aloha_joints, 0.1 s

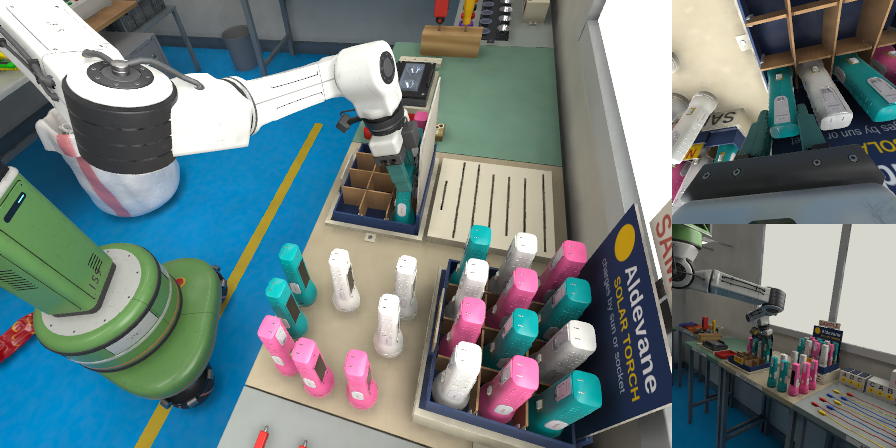R joints 56 82 -111 105 58 -68 81, 898 -115 125, 29 -12 -95, 37 93 0, 38. Torso joints 515. Base. Camera 786 -618 630, -5 63 -78, 99 -6 -11
[0.971, 1.433, -1.940, 1.828, 1.006, -1.189, 1.411, 0.40, 0.515, 0.000, 0.000, 0.000]

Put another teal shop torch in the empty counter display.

[0.970, 1.427, -1.942, 1.823, 1.002, -1.186, 1.409, 0.54, 0.515, 0.000, 0.000, 0.000]
